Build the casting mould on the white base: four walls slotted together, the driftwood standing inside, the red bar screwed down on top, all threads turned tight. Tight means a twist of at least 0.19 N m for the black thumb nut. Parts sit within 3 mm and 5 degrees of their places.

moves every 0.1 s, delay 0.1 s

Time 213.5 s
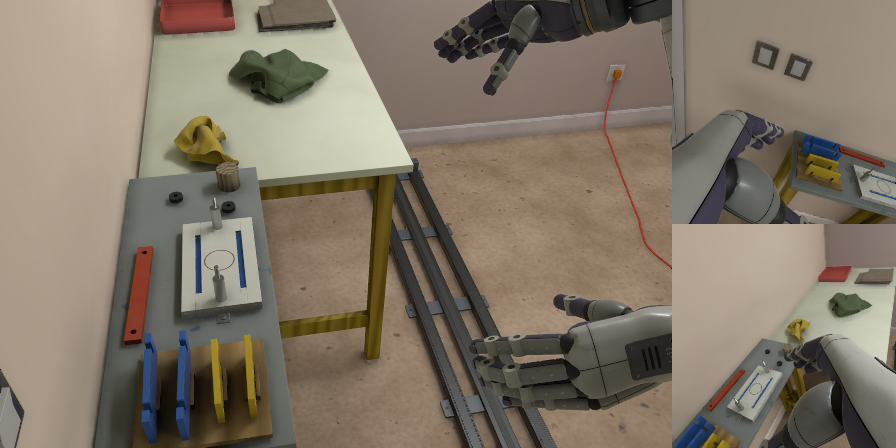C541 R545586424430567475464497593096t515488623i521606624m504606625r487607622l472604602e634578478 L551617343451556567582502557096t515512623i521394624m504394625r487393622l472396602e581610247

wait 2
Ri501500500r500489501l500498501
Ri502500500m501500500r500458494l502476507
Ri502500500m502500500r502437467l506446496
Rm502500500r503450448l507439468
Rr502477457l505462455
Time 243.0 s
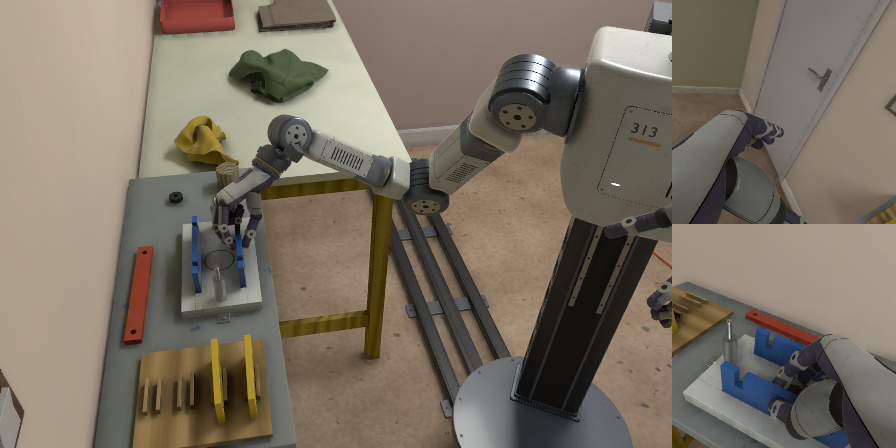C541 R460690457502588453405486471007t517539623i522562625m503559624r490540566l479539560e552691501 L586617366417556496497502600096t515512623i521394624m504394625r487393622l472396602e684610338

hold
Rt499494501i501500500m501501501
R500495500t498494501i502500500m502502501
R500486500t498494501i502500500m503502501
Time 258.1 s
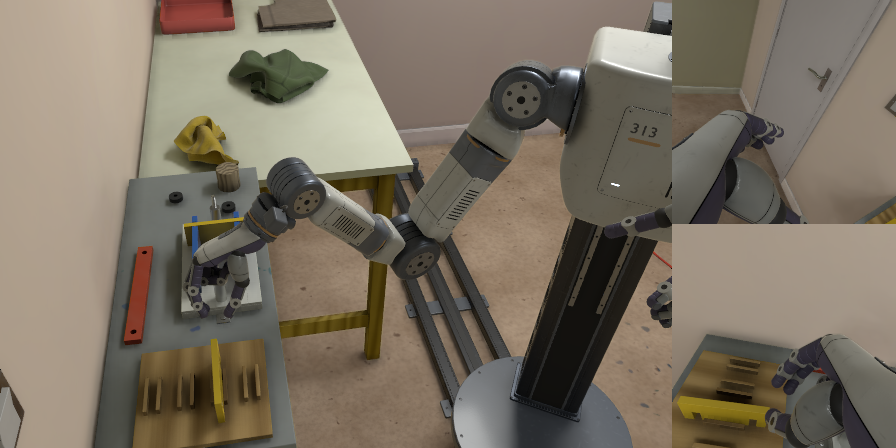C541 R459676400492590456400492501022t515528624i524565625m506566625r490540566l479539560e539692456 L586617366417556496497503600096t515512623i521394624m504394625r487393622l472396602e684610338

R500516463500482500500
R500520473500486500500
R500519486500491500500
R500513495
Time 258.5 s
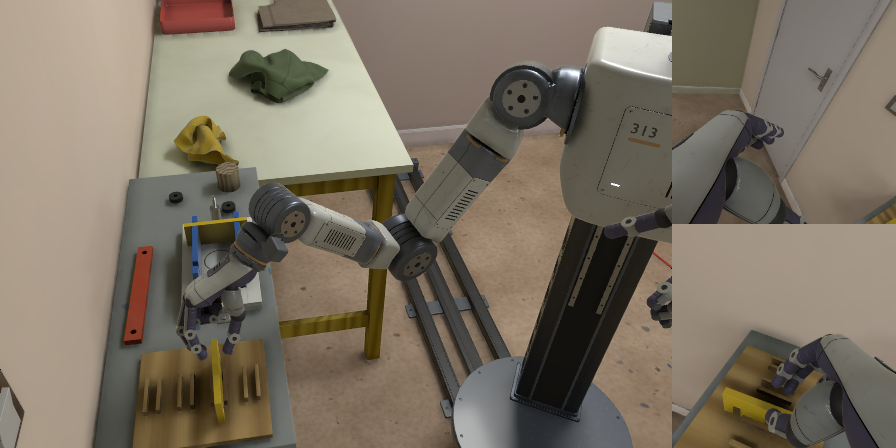C541 R460683387502590456402492479022t515528624i524565625m506566625r490540566l479539560e537691453 L586617365417556496497502600096t515512623i521394624m504394625r487393622l472396602e684610338

hold
hold
hold
R500508501
R500516501500499500500
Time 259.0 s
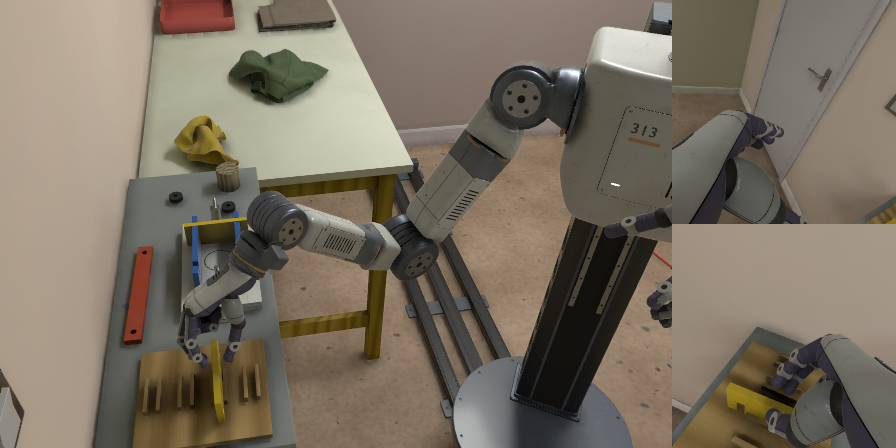C541 R460685387503590456403492477022t515528624i524565625m506566625r490540566l479539560e537691454 L586617366417556496497503600096t515512623i521394624m504394625r487393622l472396602e684610338

R501520500
R500517500
R500512500
hold
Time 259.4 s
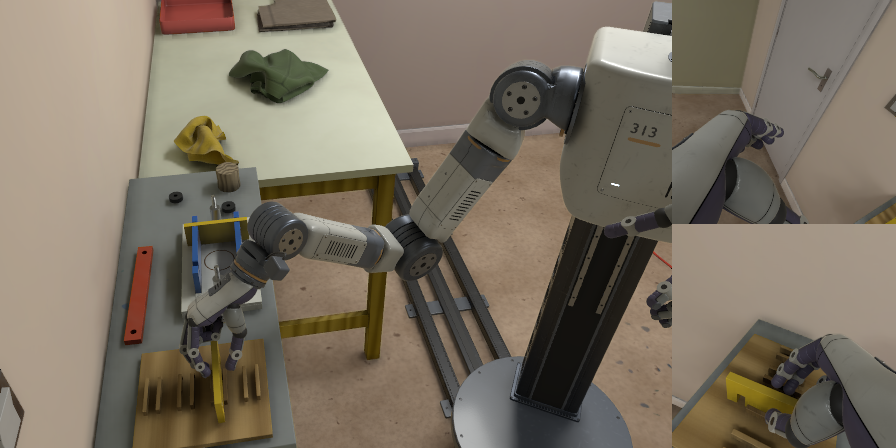C541 R460691387503590456403492476022t515528624i524565625m506566625r490540566l479539560e540693456 L586617366417556496497503600096t515512623i521394624m504394625r487393622l472396602e684610338

hold
hold
Rt501509500i498494499m498493498
Rt502516496i498491497m498491496
Rt502517496i498491497m499491496
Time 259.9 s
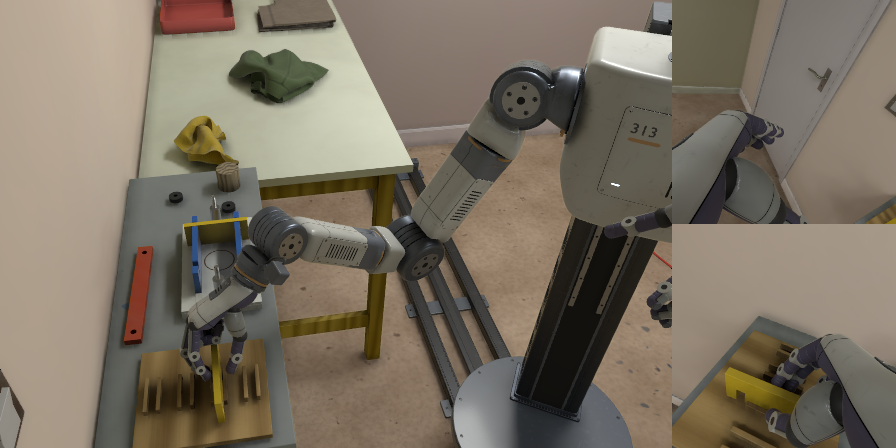C541 R460693387503590456403492477019t515530624i523564625m505564625r490540566l479539560e540693456 L586617366417556496497502600096t515512623i521394624m504394625r487393622l472396602e684610338

Rt503517494i499491497m500492496
Rt503519493i499491497m501492496
Rt502519492
hold
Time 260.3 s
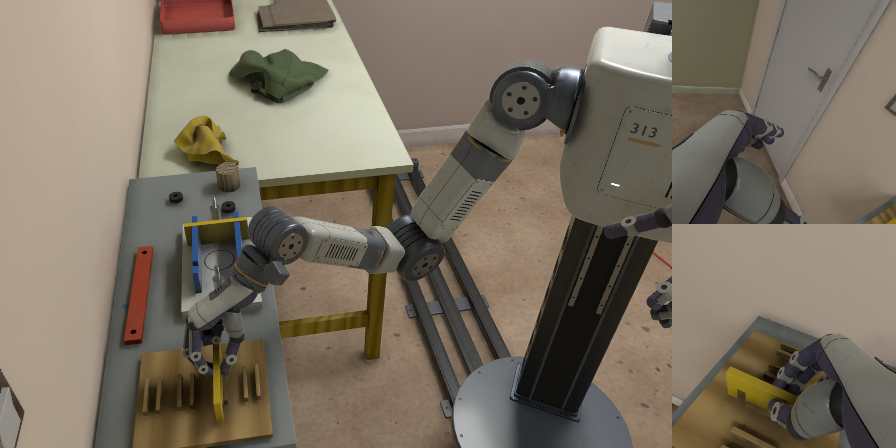C541 R460693387503590456403492477005t517539623i522559624m504558622r490540566l479539560e540693456 L586617366417556496497502600096t515512623i521394624m504394625r487393622l472396602e684610338

hold
Ri500490496
hold
hold
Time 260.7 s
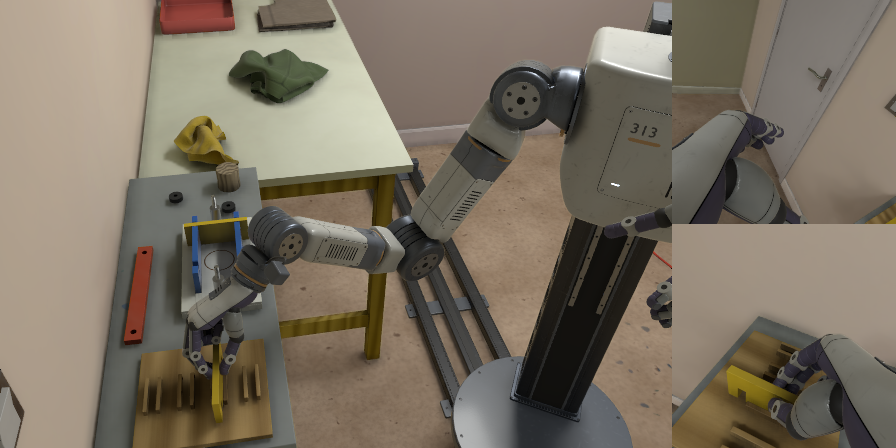C541 R460692387503590456403492477004t517540623i522560624m505558622r490540566l479539560e540693456 L586617366417556496497502600096t515512623i521394624m504394625r487393622l472396602e684610338

R500491500500501500500
R500482502500502500500
R500475509500508500500
R500476517500514500500
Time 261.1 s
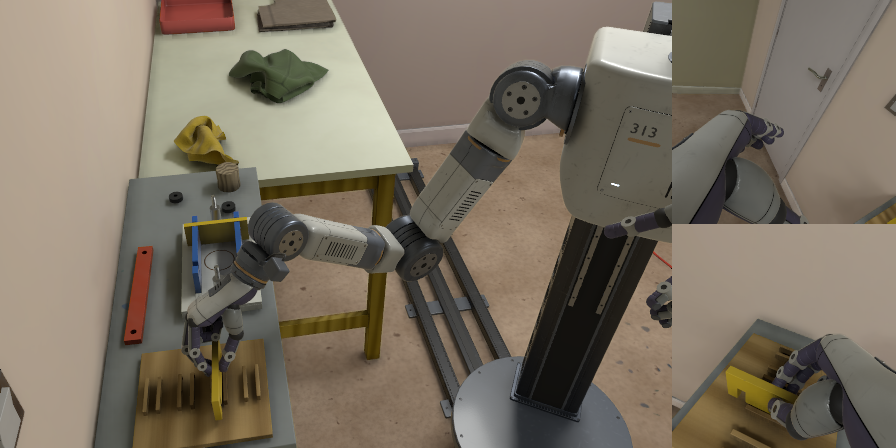C541 R460689387503590456403492478004t517540623i523560624m505558622r490540566l479539560e539693455 L586617366417556496497502600096t515512623i521394624m504394625r487393622l472396602e684610338

R500477523499518500500
R499480525499520500500
R499483526500520500500
R499485525500520500500
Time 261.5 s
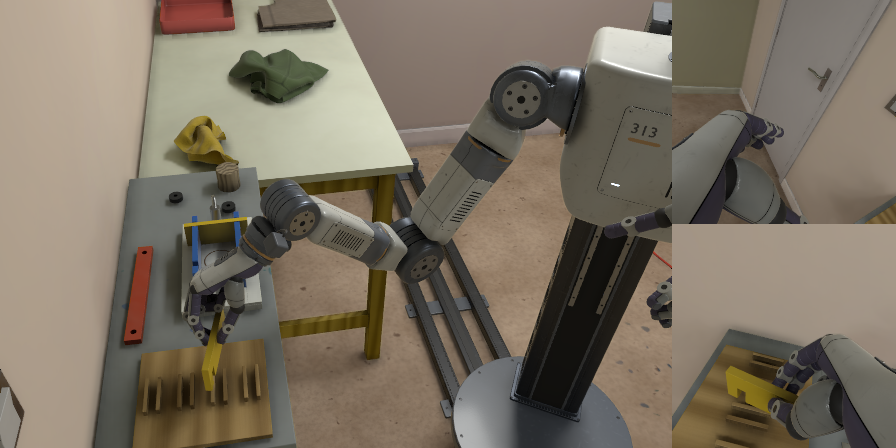C541 R459681395493589455400492499004t517540623i523560624m505558622r490540566l479539560e540693453 L586617366417556496497503600096t515512623i521394624m504394625r487393622l472396602e684610338

R499487525500520500500
R499488524500520500500
R499489523500520500500
R499489523500520500500e497498496
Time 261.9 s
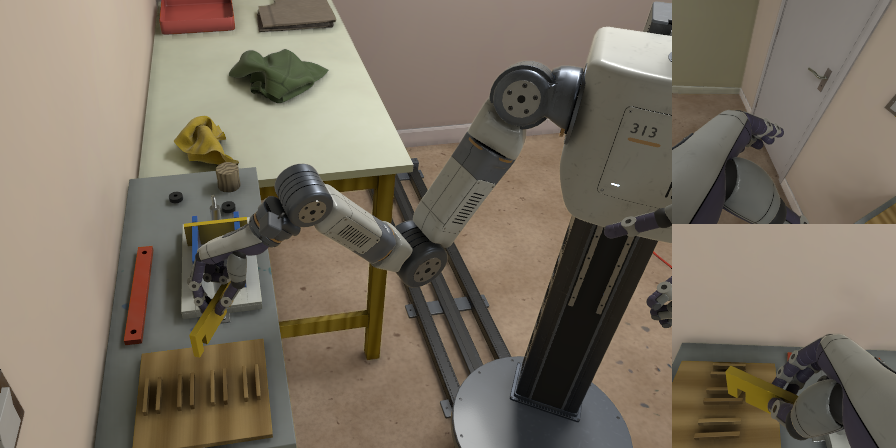C541 R458676405482589458404492525004t517540623i523560624m505558622r490540566l479539560e541693451 L586617366417556496497502600096t515512623i521394624m504394625r487393622l472396602e684610338

R499490523500520500500
R498490523501520500500
R498491523500520500500
R498492523500520500500
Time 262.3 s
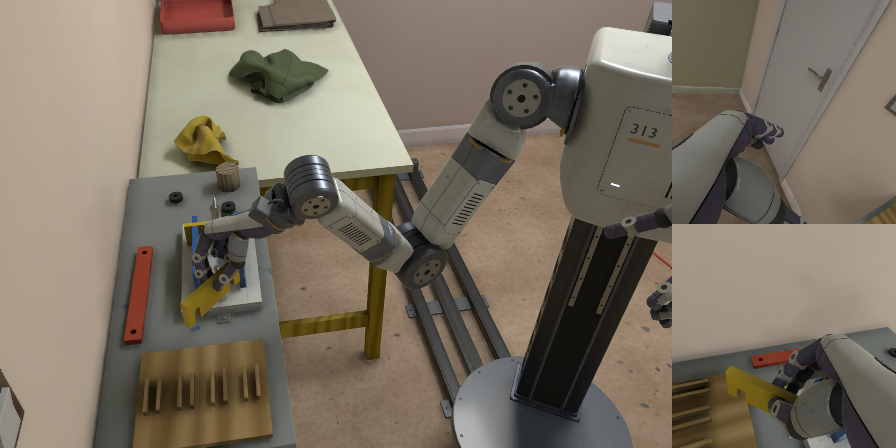C541 R457672414471589465414492550004t517540623i523560624m505558622r490540566l479539560e540692449 L586617366417556496497503600096t515512623i521394624m504394625r487393622l472396602e684610338

R499493524500520500500
R499494525500520500500e498496489
R498495526500520500500e502495483
R498496525500520500500e504495478
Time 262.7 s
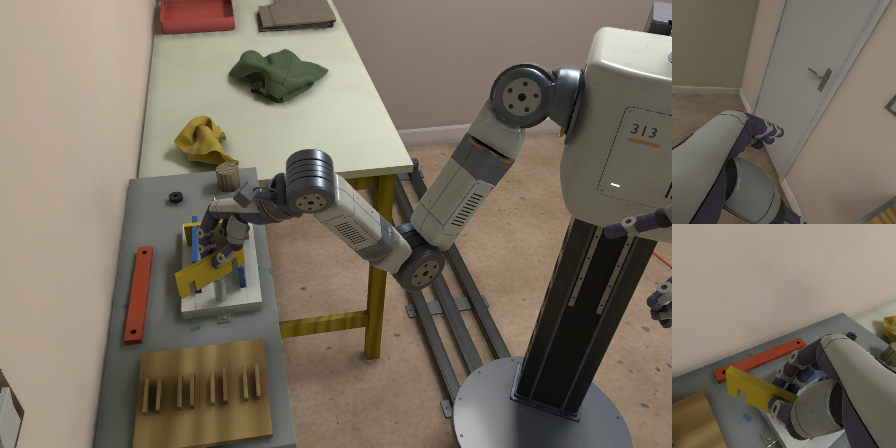C541 R456669423463589473430492571004t517540623i523560624m505558622r490540566l479539560e539691446 L586617366417556496497503600096t515512623i521394624m504394625r487393622l472396602e684610338

R498498527500520500500e505494477
R498502527500520500500e506495477
R498509527500520500500e508497480
R498516524501520500500e507500489
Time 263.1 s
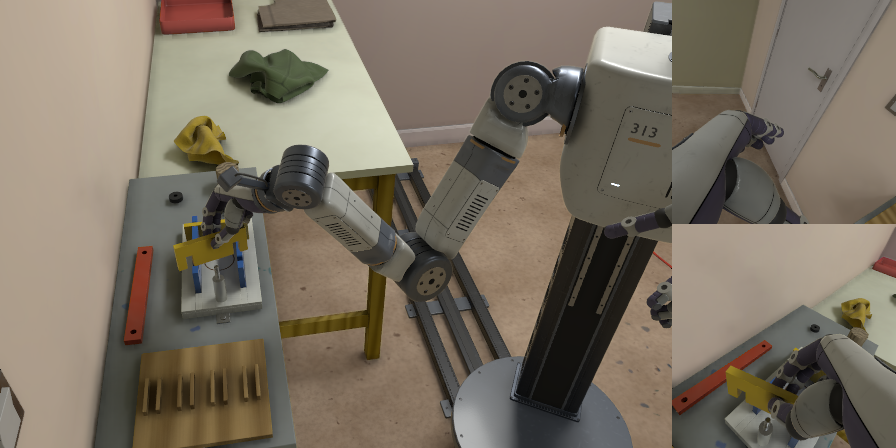C541 R455668434457589483451493587004t517540623i523560624m505558622r490540566l479539560e541689438 L586617365417556496497502600096t515512623i521394624m504394625r487393622l472396602e684610338

R499520517501516500500
R499520509501511500500
R500514503500506500500
R500506500
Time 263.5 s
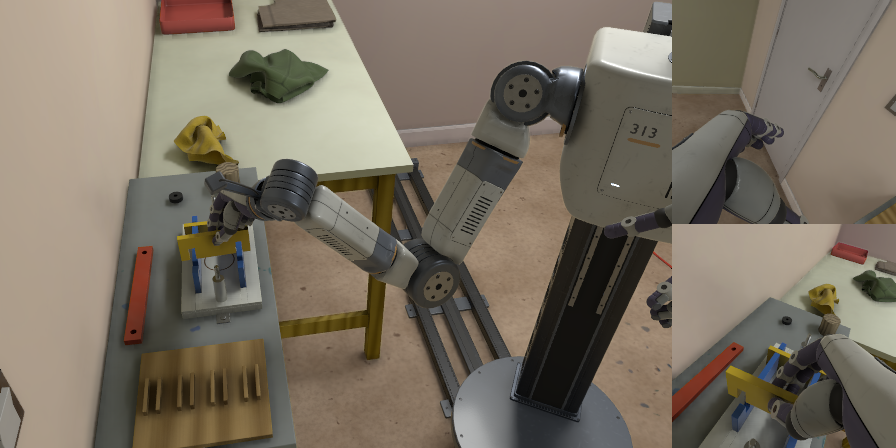C541 R454675441455589493470492595004t517540623i523560624m505558622r490540566l479539560e544690435 L586617366417556496497503600096t515512623i521394624m504394625r487393622l472396602e684610338

hold
hold
hold
R500501500
R499502500499501500500
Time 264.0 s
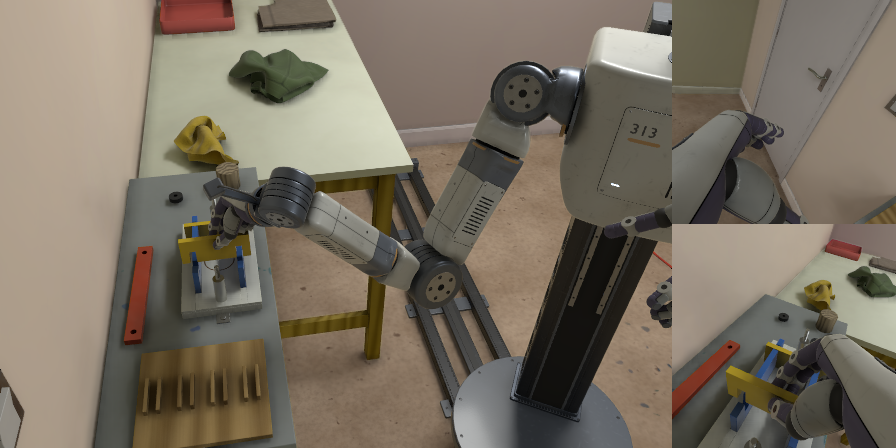C541 R454676441454589494473492596004t517540623i523560624m505558622r490540566l479539560e545690435 L586617366417556496497503600096t515512623i521394624m504394625r487393622l472396602e684610338

R500503500
R500504500
R500505500
R500506500
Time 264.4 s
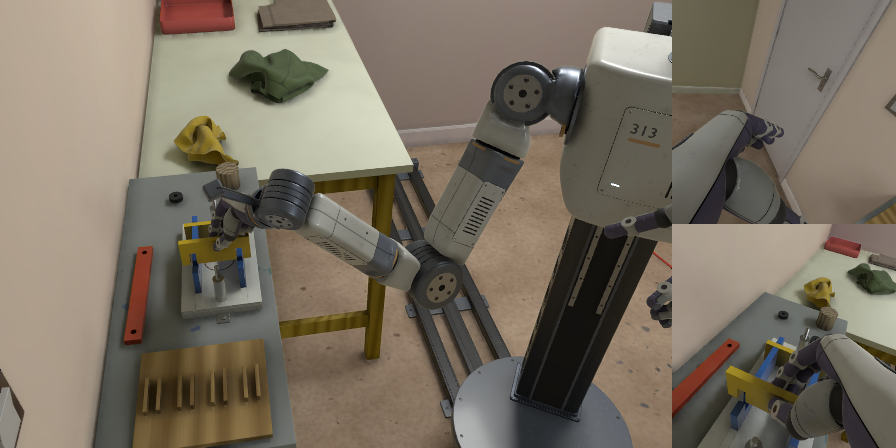C541 R454677441454589494473493596004t517540623i523560624m505558622r490540566l479539560e545690435 L586617366417556496497502600096t515512623i521394624m504394625r487393622l472396602e684610338

R500507500
R500508501
R500509500
R500509499
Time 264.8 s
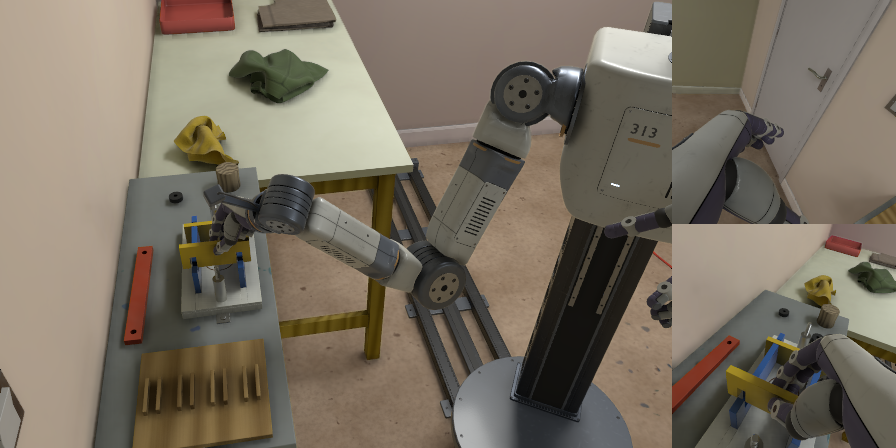C541 R454680442454589494473493596004t517540623i523560624m505558622r490540566l479539560e546691436 L586617366417556496497502600096t515512623i521394624m504394625r487393622l472396602e684610338

R500509499
R500508500
R500505501
hold
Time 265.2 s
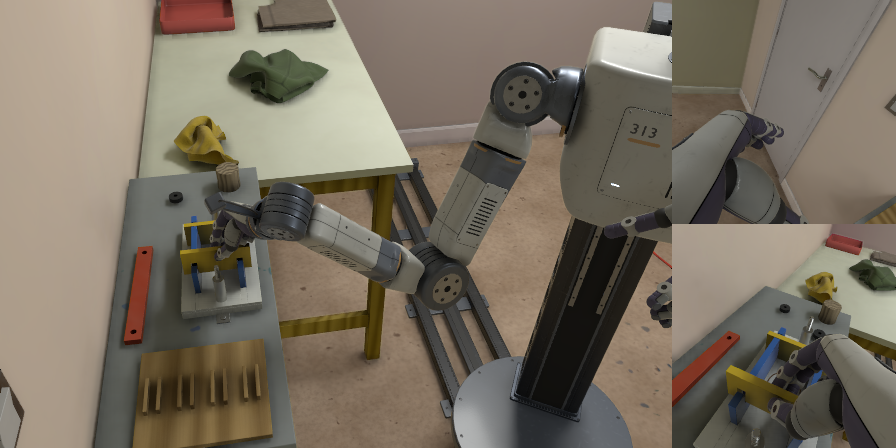C541 R454683441454589494473493596004t517540623i523560624m505558622r490540566l479539560e548692436 L586617366417556496497502600096t515512623i521394624m504394625r487393622l472396602e684610338

R500500500
R500500500
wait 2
R500501500
R501502500
R502502500
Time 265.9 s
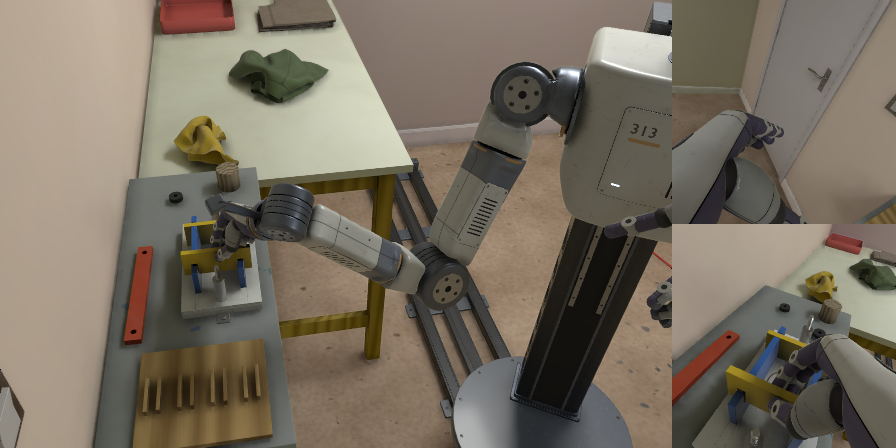C541 R454684441454589494473493596004t517540623i523560624m505558622r490540566l479539560e549692436 L586617366417556496497503600096t515512623i521394624m504394625r487393622l472396602e684610338

R501502499
R500502498
R498502498
R497501499
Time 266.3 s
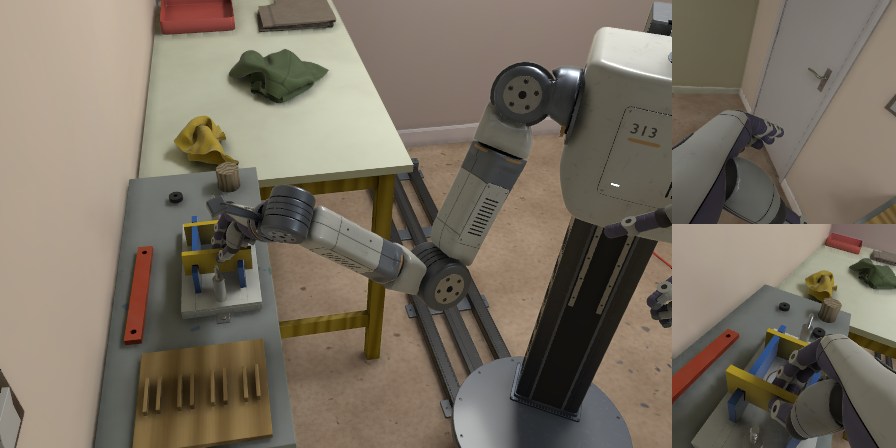C541 R455684441454589494474493596004t517540623i523560624m505558622r490540566l479539560e549692436 L586617366417556496497503600096t515512623i521394624m504394625r487393622l472396602e684610338

R497501501
R499501502
R501501502
R502502499
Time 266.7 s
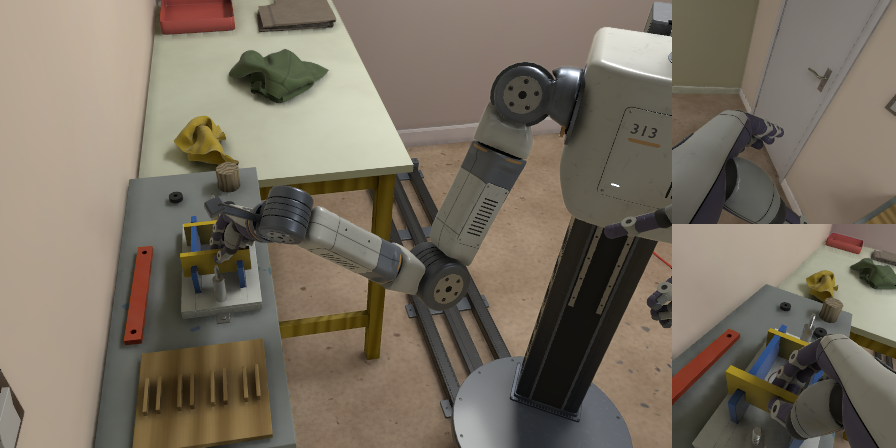C541 R454685441454589494473493596004t517540623i523560624m505558622r490540566l479539560e549692437 L586617365417556496497502600096t515512623i521394624m504394625r487393622l472396602e684610338

hold
R500502499
R499502500
hold
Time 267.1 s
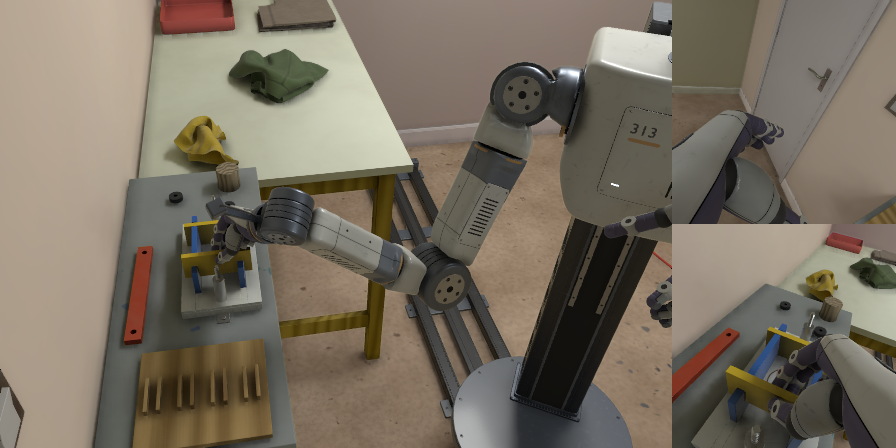C541 R454685441454589494473493596004t517540623i523560624m505558622r490540566l479539560e549693437 L586617366417556496497503600096t515512623i521394624m504394625r487393622l472396602e684610338

R500502500
hold
hold
hold
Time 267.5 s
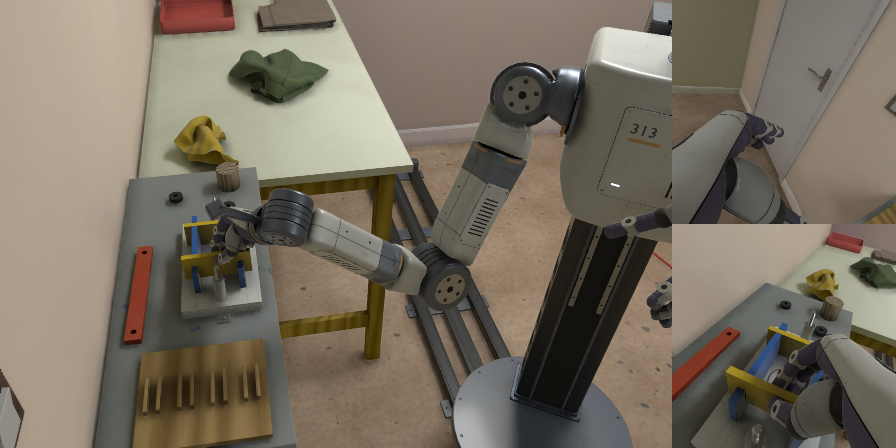C541 R454686441454589494473493596004t517540623i523560624m505558622r490540566l479539560e550693437 L586617366417556496497503600096t515512623i521394624m504394625r487393622l472396602e684610338

R501504500500501501500
R501508500499501501500
R501511501499501501500
R500511501
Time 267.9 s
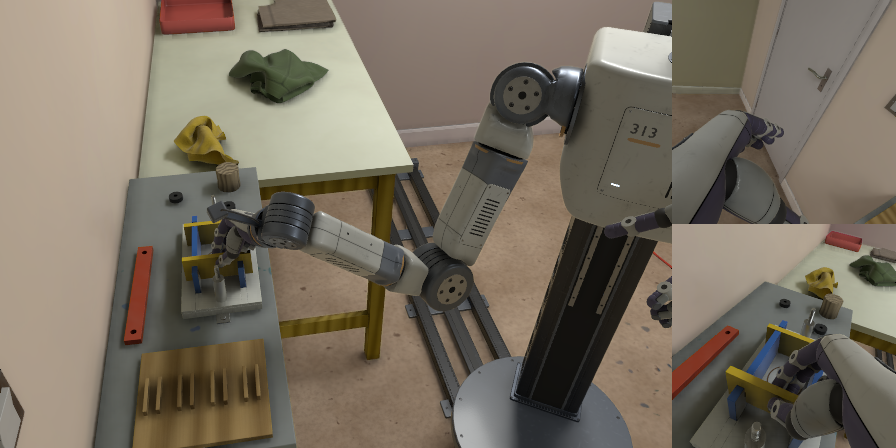C541 R454688441453588494474493596004t517540623i523560624m505558622r490540566l479539560e551693437 L586617366417556496497503600096t515512623i521394624m504394625r487393622l472396602e684610338

R500509500
R500507500
hold
hold
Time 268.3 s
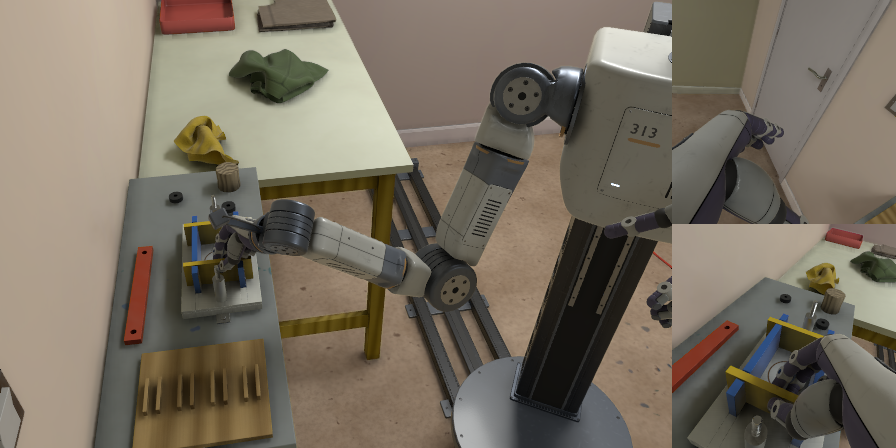C541 R454691441453588494475493596004t518540623i523560624m505558622r490540566l479539560e552694438 L586617366417556496497502600096t515512623i521394624m504394625r487393622l472396602e684610338

hold
R500501500t500514494i499492497m500494497
Rt500505498i500497499m500498499
R500500500t500499500i500501500m500501500
Rt500499500i500502500m500501500
Ri500501500m500501500
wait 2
R502491501
R504481502e494497500
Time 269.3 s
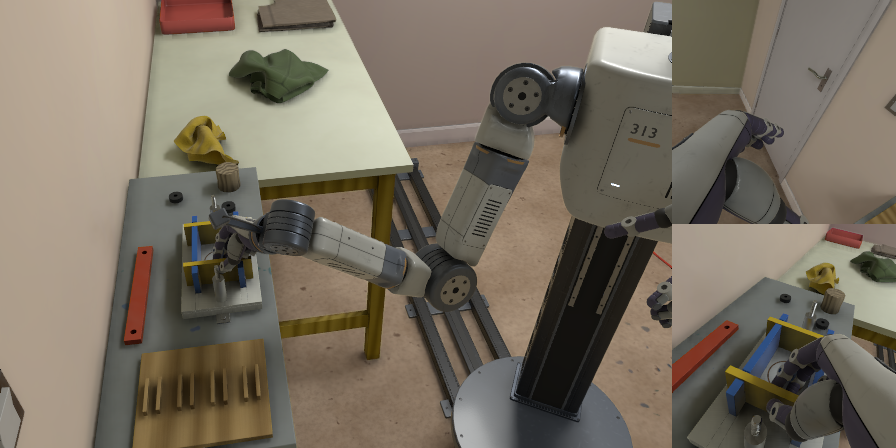C541 R454691441453588494475493596009t518538623i523562624m505560622r490540566l479539560e552694438 L586617366417556496497502600096t515512623i521394624m504394625r487393622l472396602e684610338

R505473507e490496501
R504472515500499500500i500499500
R501477531499498499500t499495500m501500501
R498482545499497498500t498494501i500500501m501501502
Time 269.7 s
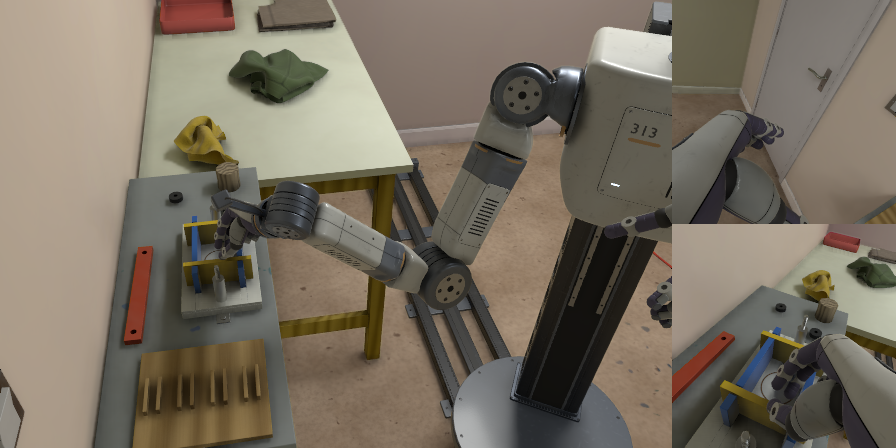C541 R456682444453588493474493596008t518538623i523562624m505560622r490540566l479539560e549693438 L586617365417556496497502600096t515512623i521394624m504394625r487393622l472396602e684610338

R495489556500497497500t498494501i501501501m501502502
R494493559500496497500i501502501m500502502e485501529
R493498559500496497500t499498501m500502501e486501532
R492499560499496498500i500501500e487500532
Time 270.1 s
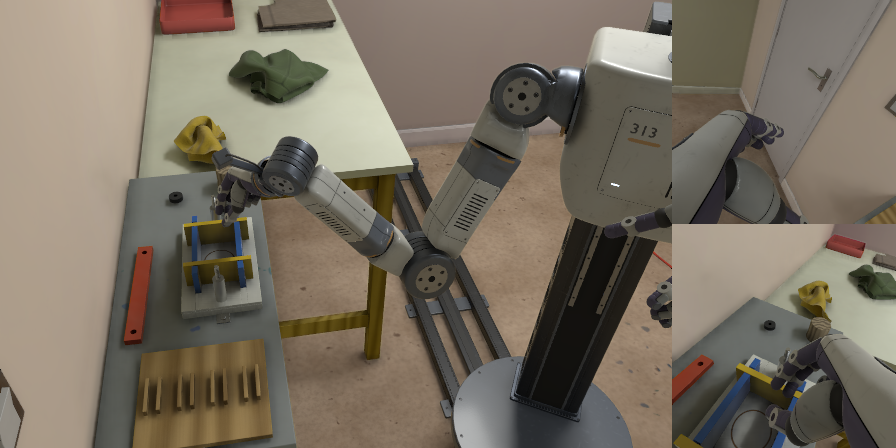C541 R454677463457590491470495595016t516532624i524562625m506562625r490540566l479539560e544693445 L586617366417556496497502600096t515512623i521394624m504394625r487393622l472396602e684610338

R492502560500496498500e488499530
R492504560500496497500e488497530
R492505559500496497500e488496530
R491506559499497497500e488495531
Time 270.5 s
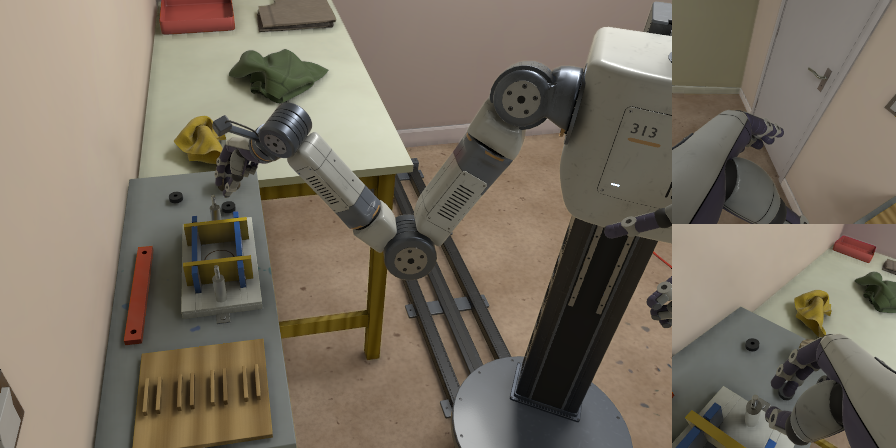C541 R451678485460591488464497593018t515530625i524563625m506563625r490540566l479539560e538693457 L586617366417556496497502600096t515512623i521394624m504394625r487393622l472396602e684610338

R491508559500497498500
R491510558500497498500
R492512554500497498500
R494514546500498498500
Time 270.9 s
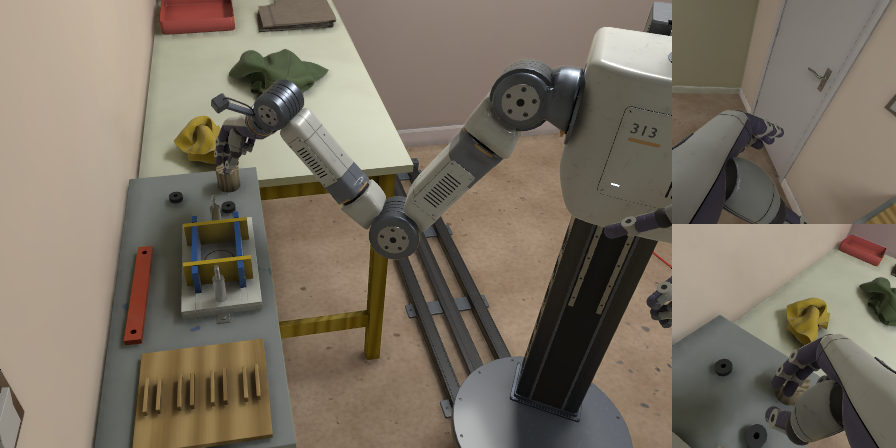C541 R447681508464592485460499592018t515530625i524563625m506563625r490540566l479539560e534690469 L586617366417556496497502600096t515512623i521394624m504394625r487393622l472396602e684610338

R496516532500498499500
R497515518
R499511507
hold
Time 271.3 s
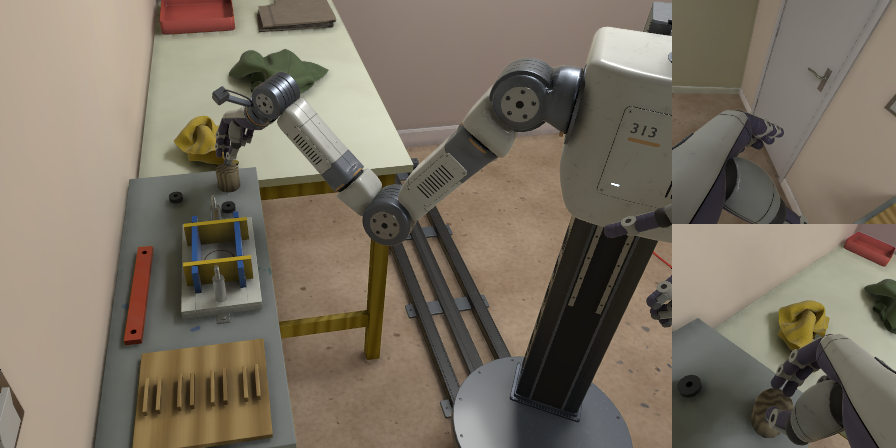C541 R445686522466593484457500590018t515530625i524563625m506563625r490540566l479539560e533689475 L586617366417556496497503600096t515512623i521394624m504394625r487393622l472396602e684610338

hold
hold
hold
Rt500495501i500506502m500497498
Rt499483502i498520503m499486486
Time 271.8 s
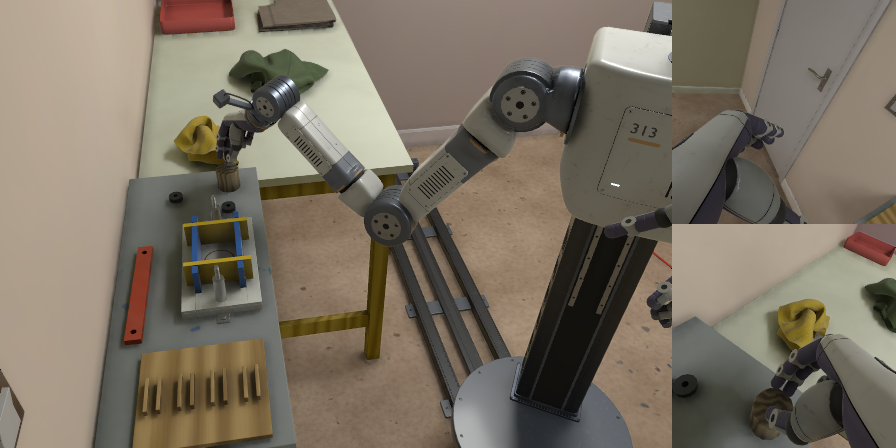C541 R445688522466593484457500590018t515530625i524563625m506563625r490540566l479539560e533689475 L586617366417556496497503600096t515512623i521394624m504394625r487393622l472396602e684610338

Rt500468501i495533501m499482469
Rt500464498i495534497m500485459
Rt500474496i494522495m501495466
Ri495510497m501500483
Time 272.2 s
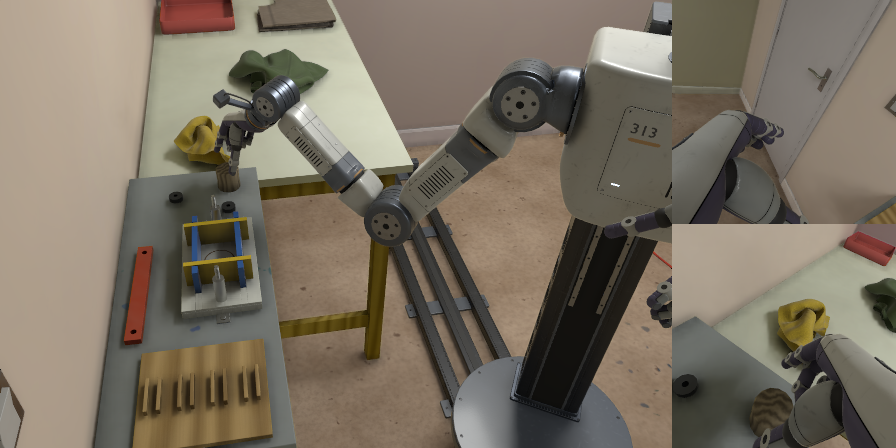C541 R445687522466593484457500590060t515496625i519600626m505543586r490540566l479539560e533689475 L586617366417556496497503600096t515512623i521394624m504394625r487393622l472396602e684610338

Rm501500493
hold
hold
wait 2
R500507499t500508502i500492502
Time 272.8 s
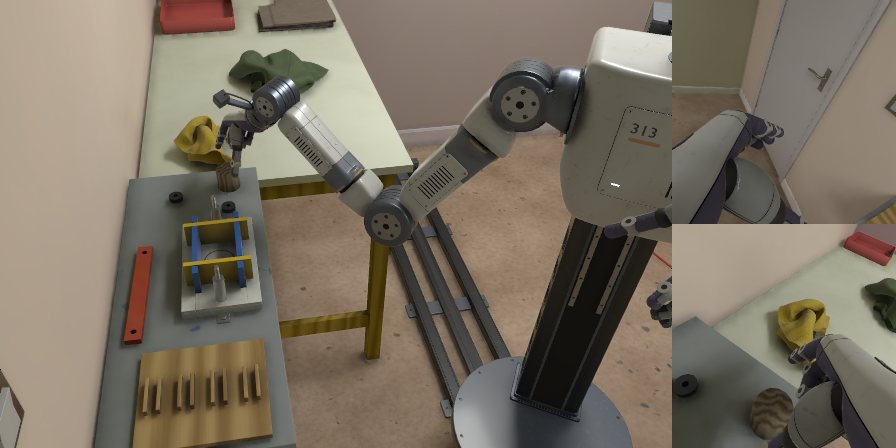C541 R445687522466593484457500590071t515488623i515606624m506543575r490540566l479539560e533689475 L586617366417556496497503600096t515512623i521394624m504394625r487393622l472396602e684610338

R500515499t500516502i500483502
R500520499t500515501i500484501
R500518500t500510500
R500512500t500501499
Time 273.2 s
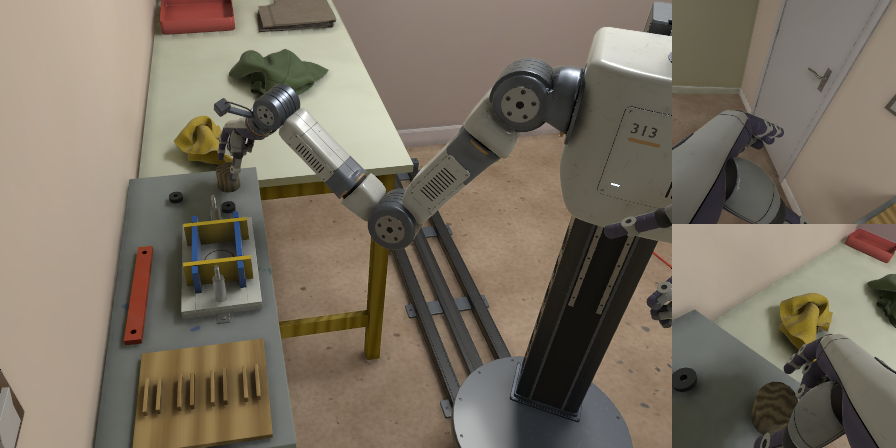C541 R445693522466593484457500590048t515503625i515589625m506543575r490540566l479539560e535691474 L586617366417556496497502600096t515512623i521394624m504394625r487393622l472396602e684610338

Rt500500499i500499500
Rt500505500i500493500m500500499r500500499l500500499
Rt500502500i500499500r500500499
Ri500501500r500501500
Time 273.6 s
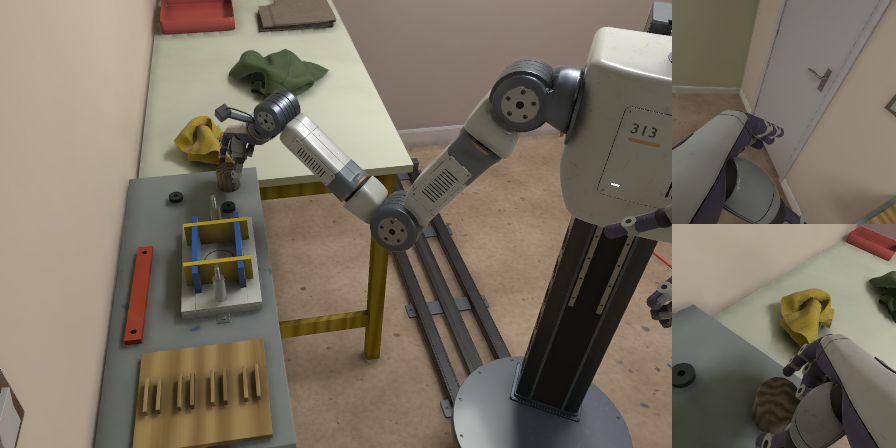C541 R445695522466593484457500590042t515506624i515584625m506543574r490540566l478539560e536691473 L586617366417556496497503600096t515512623i521394624m504394625r487393622l472396602e684610338

Rt500504500i500495500r500500501
Ri500495500m500500501
Ri500495500l501500500
Rt500504500i500495500
Rt500504500i500495500
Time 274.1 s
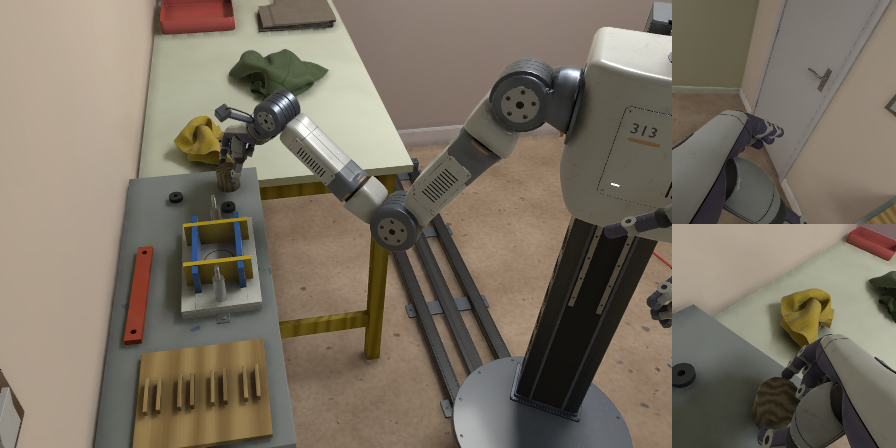C541 R445695522466593484457500590036t515510624i515580625m506543574r490540566l478539559e536691473 L586617366417556496497503600096t515512623i521394624m504394625r487393622l472396602e684610338

Ri500495500
Rt500504500i500495500
Rt501506499i501494499m500500499r500500499
Rt501513499i501488498m500500497r500500497l500500498
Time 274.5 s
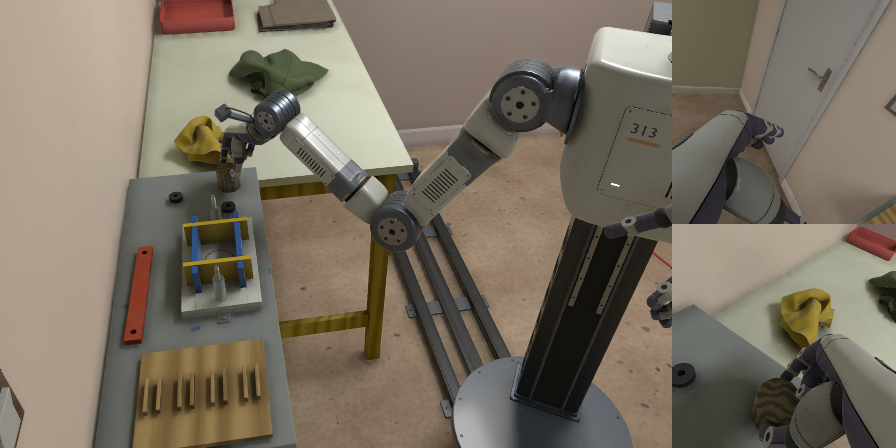C541 R445695522466593484457500590032t515513624i515576626m506543575r490540567l479539559e536691473 L586617366417556496497503600096t515512623i521394624m504394625r487393622l472396602e684610338

Rt501519497i502482496
Rm500500497r500500497l501500497
Rt501520497i502480496m500500497r500500497
Rm500500497r500500497l501501498
Rm500500497r500500497l500500498
hold
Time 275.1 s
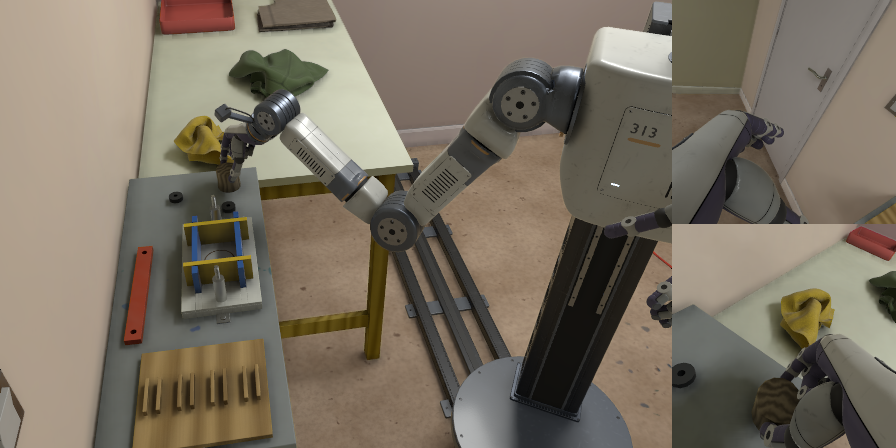C541 R445695522466593484457500590029t515515624i515575625m506543569r490540562l479539556e536691473 L586617366417556496497503600096t515512623i521394624m504394625r487393622l472396602e684610338

R500499500m500500497r500500497l500500498
R500491499
R500481497m500500497r500501497l500501498e494495505
R500467490
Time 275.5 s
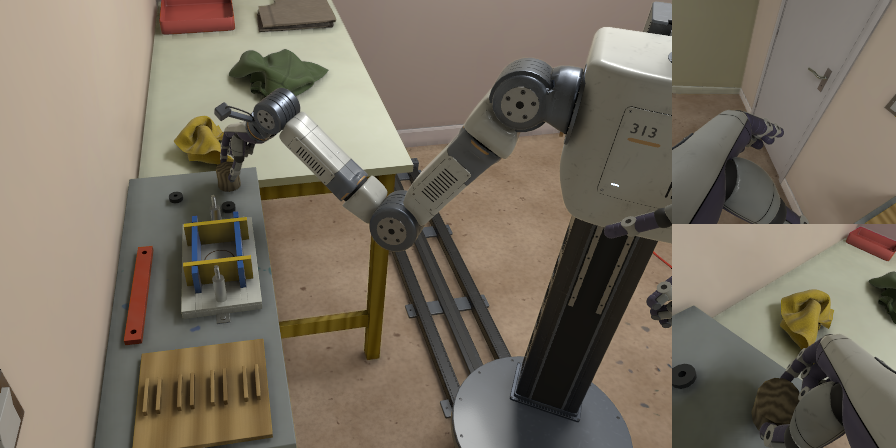C541 R445693521466593484457500590029t515515624i514575625m506543566r490540559l479540553e536691473 L586617366417556496497503600096t515512623i521394624m504394625r487393622l472396602e684610338

R501459482
R502457470m500501498r500501499l500501499
R503461460
R503468452
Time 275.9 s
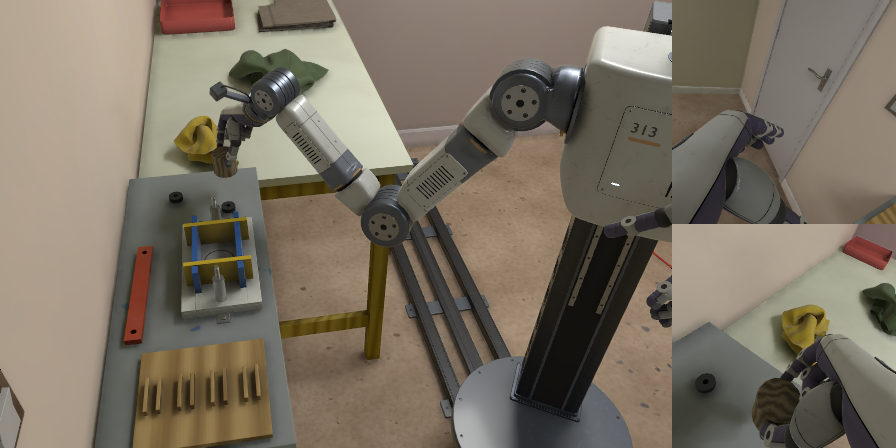C541 R446678513466593484457500591030t515515624i514575625m506544563r490541557l478541551e531688473 L586617366417556496497503600096t515512623i521394624m504394625r487393622l472396602e684610338

R502473449m500501500r499502499e492495485
R502478447e494496484
R503483445e496497482
R503488443e498498476
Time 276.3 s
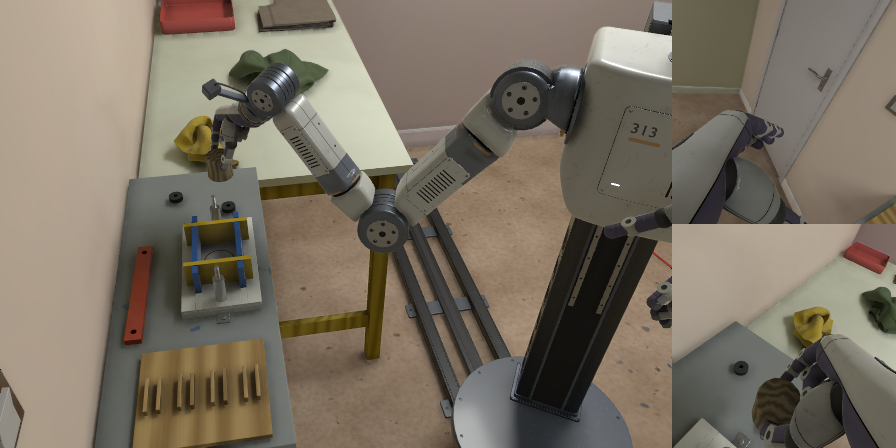C541 R447668494466593485458500591030t515515624i514575625m506545563r490543556l478541551e528686467 L586617366417556496497503600096t515512623i521394624m504394625r487393622l472396602e684610338

R503493443e500498461
R503499443e505496443
R503504443e513494431
R503513446e522494433
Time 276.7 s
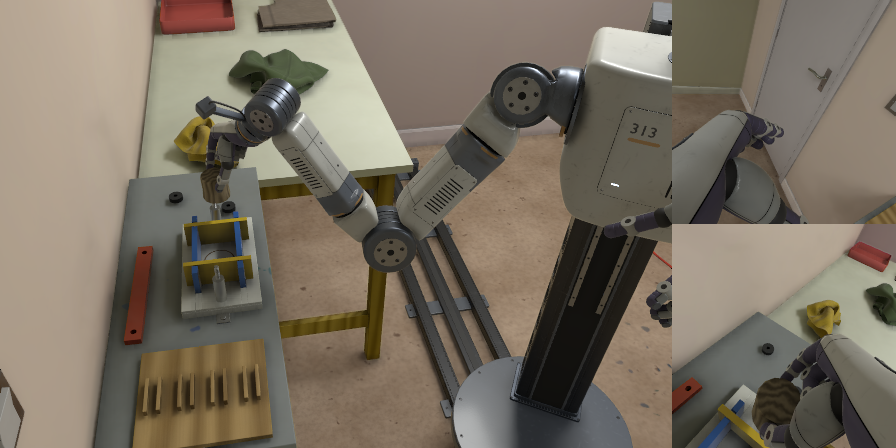C541 R449666472466593484458500591030t515515624i514575625m506545563r490543556l478541551e528685453 L586617366417556496497503600096t515512623i521394624m504394625r487393622l472396602e683610338

R503522453e526500451
R502529468
R501532484
R500532495
